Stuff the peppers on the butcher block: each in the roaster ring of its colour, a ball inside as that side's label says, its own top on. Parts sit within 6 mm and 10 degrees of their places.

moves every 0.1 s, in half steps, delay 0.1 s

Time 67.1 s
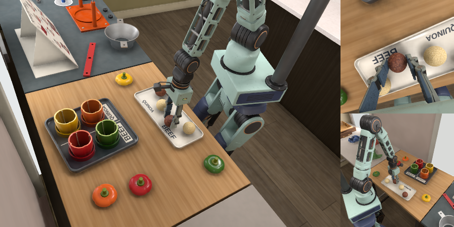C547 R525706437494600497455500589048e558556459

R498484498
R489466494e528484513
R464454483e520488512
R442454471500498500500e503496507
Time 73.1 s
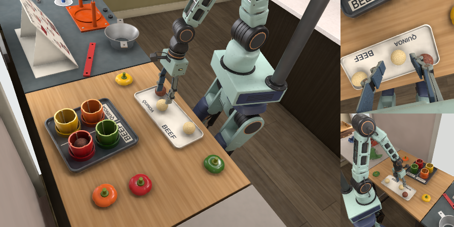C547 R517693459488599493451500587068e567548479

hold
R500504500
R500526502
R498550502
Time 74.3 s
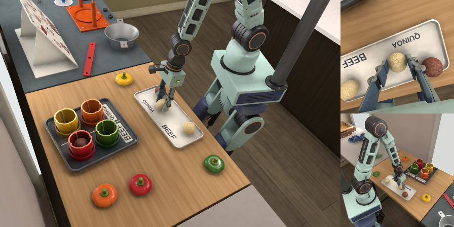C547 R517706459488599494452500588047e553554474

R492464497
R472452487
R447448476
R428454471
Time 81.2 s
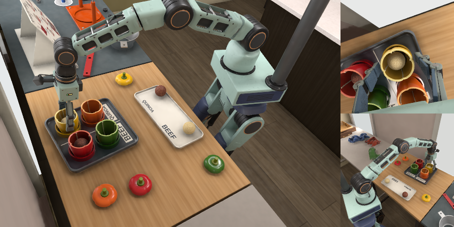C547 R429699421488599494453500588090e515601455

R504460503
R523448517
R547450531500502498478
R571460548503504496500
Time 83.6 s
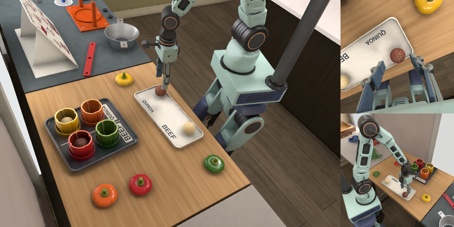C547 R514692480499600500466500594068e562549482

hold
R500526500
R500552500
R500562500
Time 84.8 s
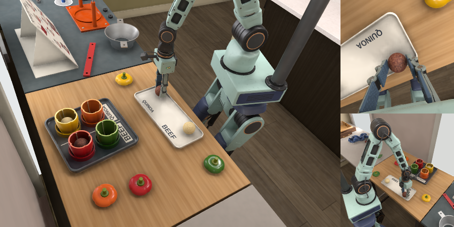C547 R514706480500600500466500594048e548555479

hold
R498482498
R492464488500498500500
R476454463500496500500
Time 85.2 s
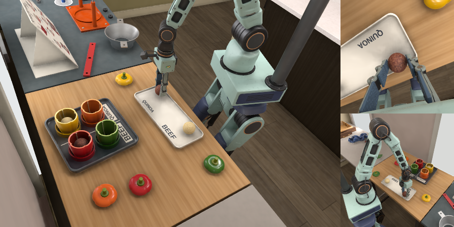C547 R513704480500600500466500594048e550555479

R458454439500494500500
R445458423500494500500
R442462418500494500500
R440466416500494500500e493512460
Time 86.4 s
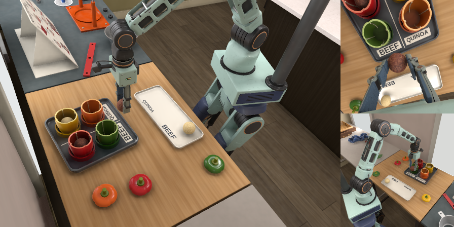C547 R477681427501600501453500588048e546563458

R447492425498494502500
R461502444498496502500
R474508463
R487506483500498502500
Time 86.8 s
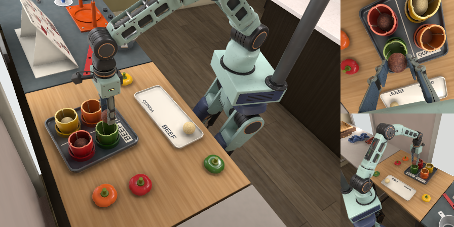C547 R467680413501600500450500586048e538573451

hold
hold
hold
R500518500
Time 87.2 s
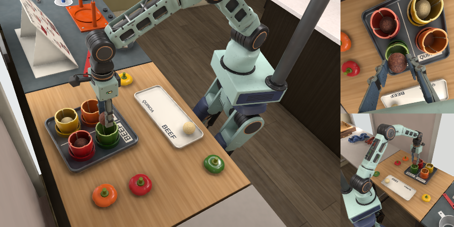C547 R466681411500600500449500586048e537575449

R500538500
R500546500
R500538500
R500526502
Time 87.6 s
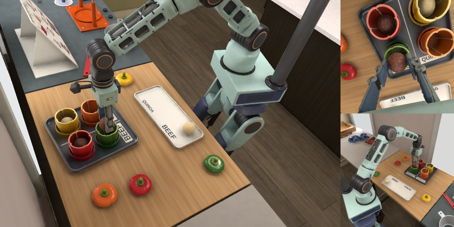C547 R466689411500600500449500586048e535578448

R500516502500500500510
R500506500500500500508
hold
hold
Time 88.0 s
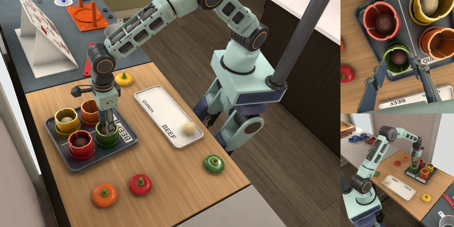C547 R466692411500600500449500586056e534579448

hold
hold
hold
R508488501
R522474504500498500512
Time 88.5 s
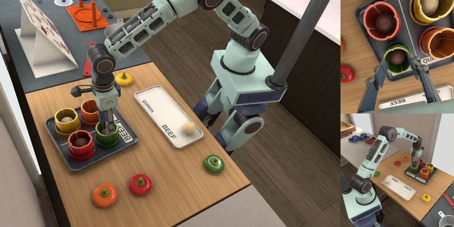C547 R466692411500600500449500586056e534579447

R549472511500496500500
R574480518500496500500
R590488521500496500500
R598492522500494500500
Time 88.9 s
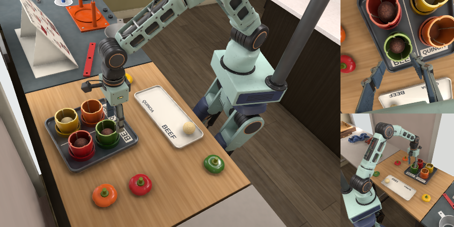C547 R476687414500600500447500585068e541570450

R598494522500494500500
R597498524500494498500
R598500522
R598502522500496498500
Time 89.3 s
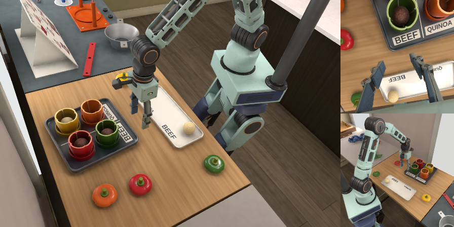C547 R498686419499600500443500582068e554559456

R598504522500494498500
R597506524502494498500
R597510524502494498500
R597512524500494498500
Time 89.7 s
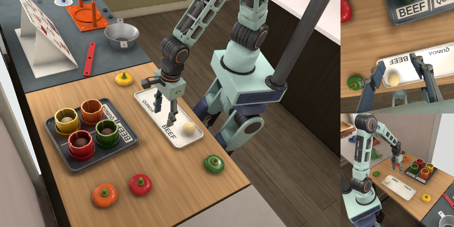C547 R519686424499600500440500580068e566552462

R587514522500496498500
R580516519500496498500
R559520513500496498500
R535520508
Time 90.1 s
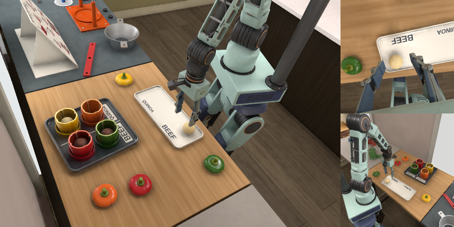C547 R539690429500600500437500578068e574548467

R516514503
hold
R500500500500500500500
hold
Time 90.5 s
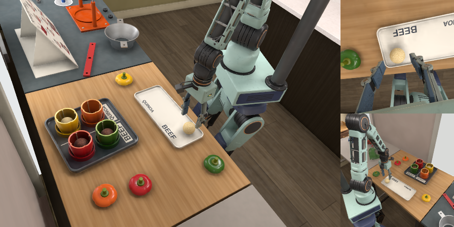C547 R544693430500600500437500577068e574549466

hold
R500526500
R500552500e472522452
R500562500e467528445
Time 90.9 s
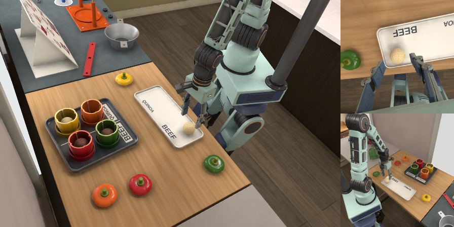C547 R544694430500600500437500577068e573549465

R500552500500498500478
R500534502
R500514500
R500504500
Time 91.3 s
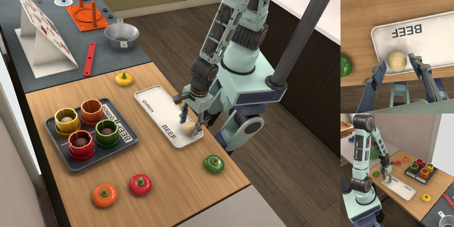C547 R544706430500600500436500577058e567555455

hold
hold
hold
hold
R496482501
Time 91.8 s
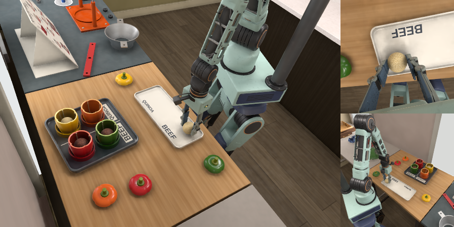C547 R544706430500600500436500577047e566555455

R486464501500502500500
R457456502500504500500
R428460503500504500500
R408464505500506500500
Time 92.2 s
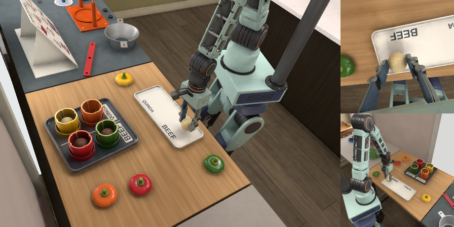C547 R539700430500600500437500578047e568552460

R397464507500506500500
R397468507500506500500
R395472507500508500500
R395474507502508500500
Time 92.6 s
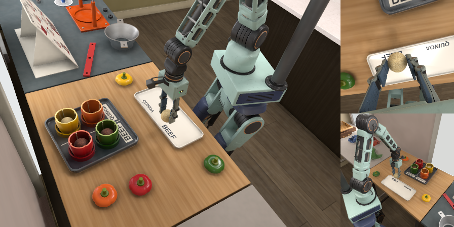C547 R518692432500600500440501580047e562553463

R393474507502506502500
R393474507500506502500
R393476507500506502500
R391478506500508502500
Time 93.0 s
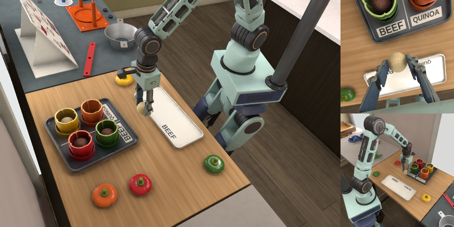C547 R494686433501600500445500583047e552557462

R393478507500508502500
R395482507500506502500
R393484507500506502500
R397488506500506502500
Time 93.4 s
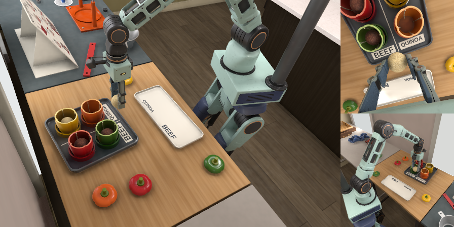C547 R471681435501600500449500586047e540565461

R409492506500506502500e449552491
R430502503
R455510500500502502500
R480506500
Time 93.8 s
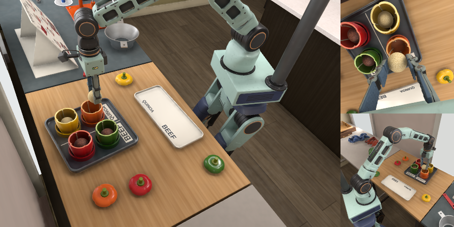C547 R451680436501600500453500588047e528577459

hold
R500500500
R500500500
R500504500
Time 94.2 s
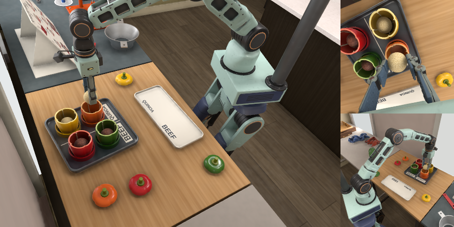C547 R449681436500600500453500588047e527579459

R500518500
R500534500
R500542500
R500538500
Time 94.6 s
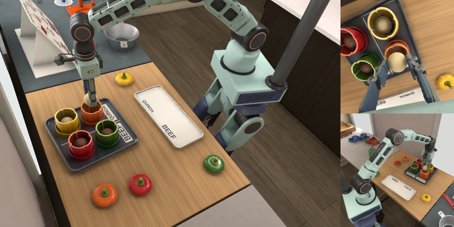C547 R449685436500600500453500588047e526581459

R502528500
R500516500500500500509
hold
hold
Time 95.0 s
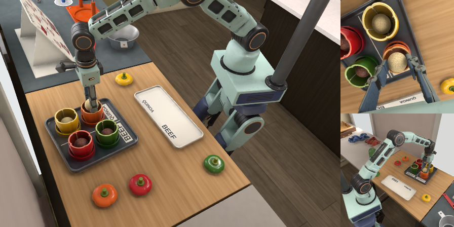C547 R449692436500600500453500588049e524583458

hold
hold
hold
R503486507
R507474520500502502480
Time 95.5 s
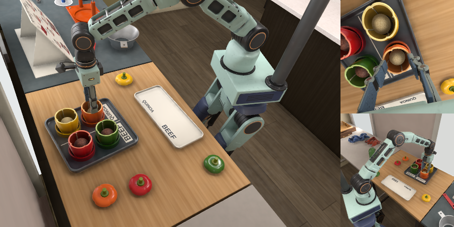C547 R448692436500600500453500588056e524583458

R518474546497506504500
R528482570497508504500
R533488587499510504500
R534492594499510504500
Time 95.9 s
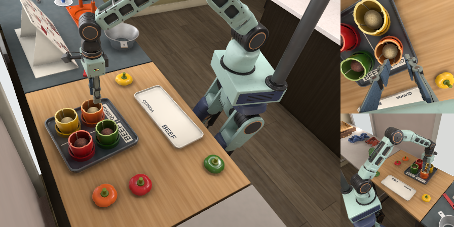C547 R452687445498600499456500590036e529575463

R534498592497510504500
R534502592497510506500
R536504592499510506500
R536506592499510504500
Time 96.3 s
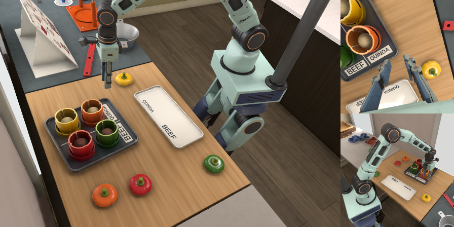C547 R459686466494600497463500593036e535565473

R534510592499510504500
R534514592499510504500
R533516585499508504500
R529518574499508504500
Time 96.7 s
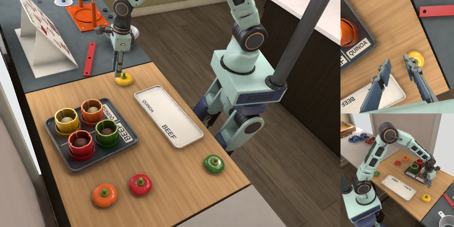C547 R467688486489599497471500596036e540560483

R521522553500506502500
R512522533500504502500
R504514513
hold
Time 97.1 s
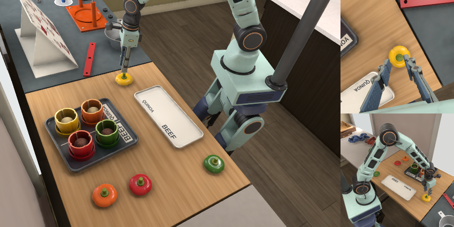C547 R472693498487599496475500597036e540560489

hold
hold
R500520500
R500540500
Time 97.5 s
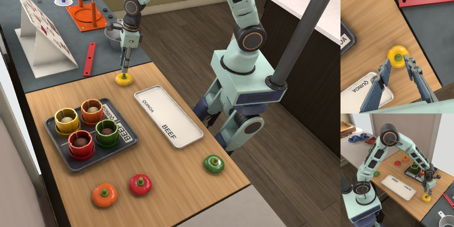C547 R472693499486599496475500597036e540560489

R500550500
R500544500500500500474
R500530502
R500514500
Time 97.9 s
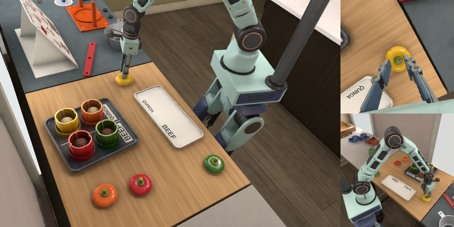C547 R472703499487599497475500597036e534564490

hold
hold
R500500500500500500497
hold
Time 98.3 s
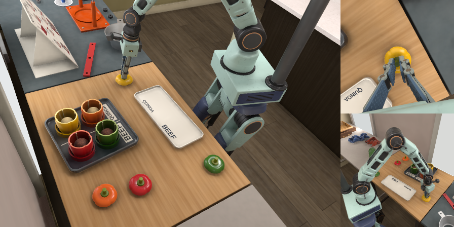C547 R472705499487599497475500597012e533565491

hold
hold
R498482498
R496462491
R483450470e522482467
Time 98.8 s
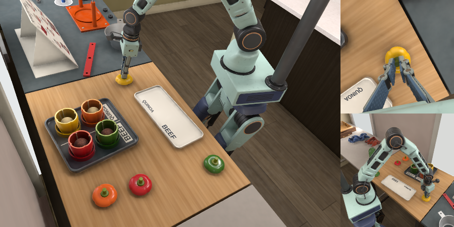C547 R472703499487599496475500597012e534564490

R469446448500502500500e518488457
R460450430
R456454421500502500500
R451460414500504500500
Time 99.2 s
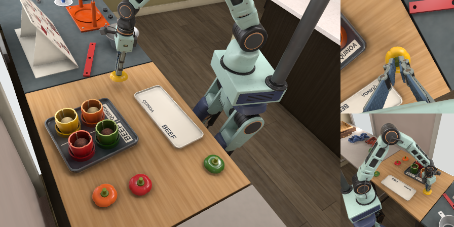C547 R466692488487599496476500597011e538562483

R451468414
R449468411500502500500
R451470414
R449472411500502502500
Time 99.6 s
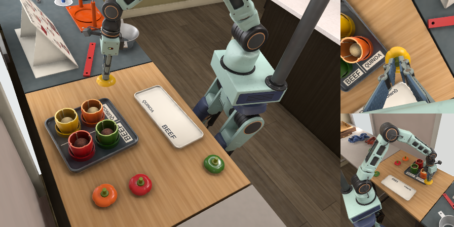C547 R455684469487599497478500598011e536564473

R451476412
R450478409500502502500
R448480409
R449484411498502502500
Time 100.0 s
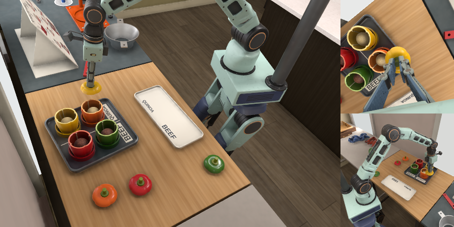C547 R444678449487599498480500598011e532571464

R448488409498502502500
R451494414500502500500
R455502423500502500500
R467510445
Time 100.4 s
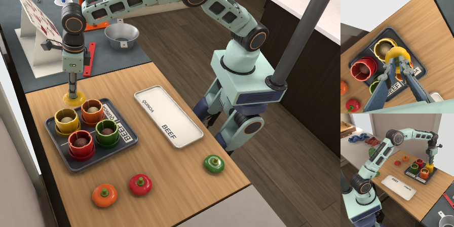C547 R434676430487599498481500598011e524585456

R480516466
R491510484
R497504495
hold
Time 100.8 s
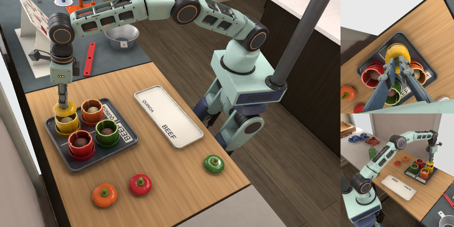C547 R429678422487599498482500598011e520595452

hold
R498514500
R498530500
R500536500
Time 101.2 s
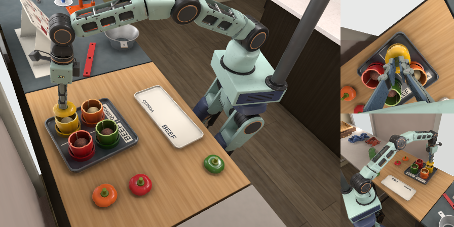C547 R429679422487599497482500598011e519595452

R500530500
R500522500
R500514500500500500516
hold
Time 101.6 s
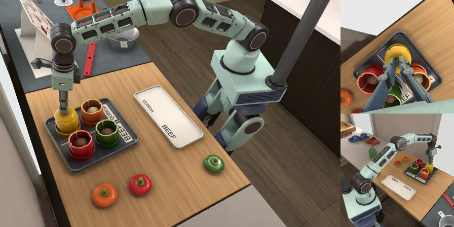C547 R429686421487599498482500598011e519597452

hold
R500500500
hold
hold
R500482500
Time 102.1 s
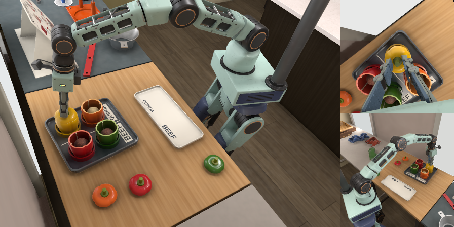C547 R429687421487599497482500598028e519597452

R505462497
R526454482500494500500
R552462463500490498508
R571474444500488498500
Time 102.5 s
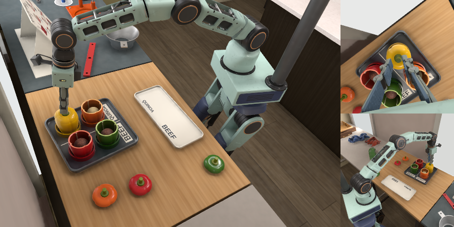C547 R431681420487599497480500598028e521593452

R580490440502486498500
R585502436503486496500
R587508435501486496500
R585512434501486496500e548474470
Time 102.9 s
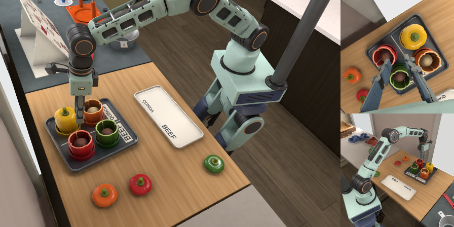C547 R448678407488599497470500596036e531583446

R585512434500486498500
R585514436500486498500
R585518438501486496500
R581520438501486496500
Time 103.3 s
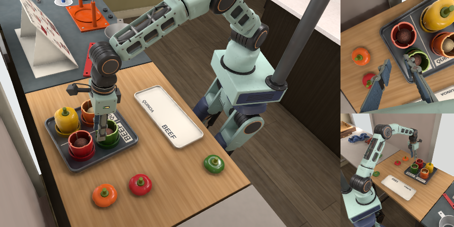C547 R467680393490599496460500592036e542577440

R585524436503486496500
R585524436502486498500
R583528438500486498500
R575530445500486498500
